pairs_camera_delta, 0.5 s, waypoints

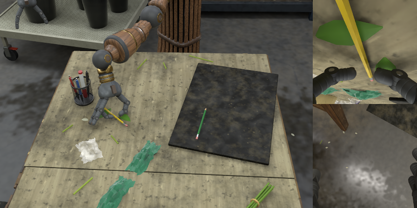R -647 -420 1954, 9 93 36, -92 21 -31, 126, tips 0 -75 145, 23 74 147, 0 74 147, -23 74 147. L -158 53 1492, 22 96 17, 86 -27 43, 22, tips 0 21 130, 23 -100 131, 0 -19 130, -23 -103 129. Camera 1927, -4 -74 -67

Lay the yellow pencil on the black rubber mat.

R: position x=+0 y=+0 z=+0 | L: position x=-18 y=-14 z=+17 rotation rx=+0.3 ry=+4.3 rz=+3.3 grip=-1 thumb thumb_x=+0 thumb_y=+0 thumb_z=-1 index index_x=+0 index_y=-3 index_z=-3 middle middle_x=+0 middle_y=+0 middle_z=+0 ring ring_x=+0 ring_y=+0 ring_z=+0
